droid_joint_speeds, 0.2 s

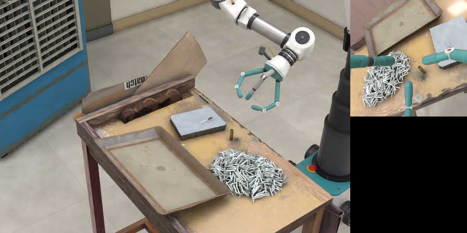R joints 69 38 -116 134 -7 -97 -97, 536 -74 128, 86 -4 -52, -48 -44 -76, 50, tips 0 -32 170, 27 16 170, -27 15 170. Torso joints 378. Camera 1634 911 1225, -50 -61 -62, -77 64 1

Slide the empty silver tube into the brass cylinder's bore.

done
